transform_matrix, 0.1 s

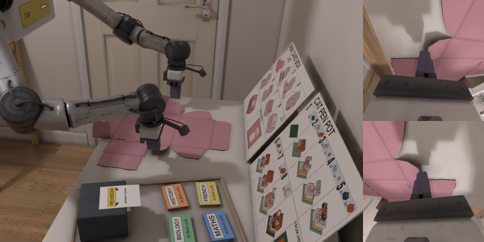R 554 -300 847, 1 18 -98, -6 -98 -18, 0. L 574 51 849, -1 -18 -98, -6 -98 18, 0. Base. Camera 728 -1199 1473, -9 86 -51, 99 12 3
right matrix: 0.998 -0.058 0.011 0.554 -0.059 -0.981 0.183 -0.300 0.000 -0.183 -0.983 0.847; gripper: 0.000
left matrix: 0.998 -0.057 -0.009 0.574 -0.058 -0.981 -0.183 0.051 0.002 0.183 -0.983 0.849; gripper: 0.000
base: 0.000 0.000 0.000

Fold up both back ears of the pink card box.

right matrix: 0.998 -0.060 0.013 0.553 -0.061 -0.976 0.208 -0.311 0.000 -0.208 -0.978 0.831
left matrix: 0.998 -0.057 -0.009 0.574 -0.058 -0.977 -0.207 0.062 0.003 0.207 -0.978 0.833
